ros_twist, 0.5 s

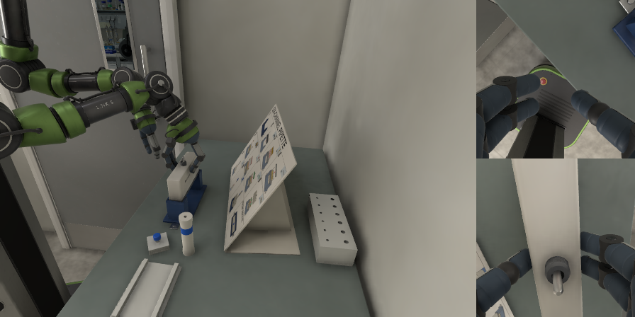R 460 -34 132, -5 3 -100, -93 35 6, 34, tips 0 -26 145, 12 25 147, -12 25 147. L 365 110 120, 11 13 -99, 37 -93 -8, 26, tips 0 22 145, 12 -21 147, -12 -21 147. Base. Camera 471 -734 533, 19 86 -47, 98 -20 2

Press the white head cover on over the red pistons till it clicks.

right_twist: {linear: {x: 0.000, y: 0.001, z: 0.033}, angular: {x: 0.00, y: 0.00, z: 0.00}}
right_gripper: {position: 0.047}
right_thumb: {thumb_x: 0.000, thumb_y: -0.017, thumb_z: 0.001}
right_index: {index_x: 0.000, index_y: 0.014, index_z: 0.001}
right_middle: {middle_x: 0.000, middle_y: 0.014, middle_z: 0.001}
left_twist: {linear: {x: 0.000, y: 0.000, z: 0.000}, angular: {x: 0.00, y: 0.00, z: 0.00}}
left_gripper: {position: 0.026}
left_thumb: {thumb_x: 0.000, thumb_y: 0.000, thumb_z: 0.000}
left_index: {index_x: 0.000, index_y: 0.000, index_z: 0.000}
left_middle: {middle_x: 0.000, middle_y: 0.000, middle_z: 0.000}
cmd_vel: {linear: {x: 0.000, y: 0.000}, angular: {z: 0.000}}
